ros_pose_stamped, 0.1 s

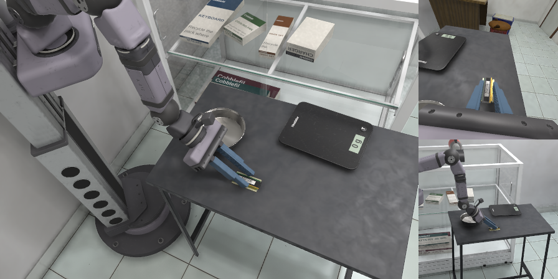R 402 -434 22, 50 -55 -66, -74 -67 0, 26. Camera 257 -838 787, 10 59 -80, 93 -34 -13
pose: {position: {x: 0.4016, y: -0.4340, z: 0.0221}, orientation: {x: 0.834, y: -0.369, z: 0.375, w: 0.165}}
gripper: {position: 0.0264}

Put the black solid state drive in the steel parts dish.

pose: {position: {x: 0.4017, y: -0.4341, z: 0.0198}, orientation: {x: 0.834, y: -0.369, z: 0.375, w: 0.165}}
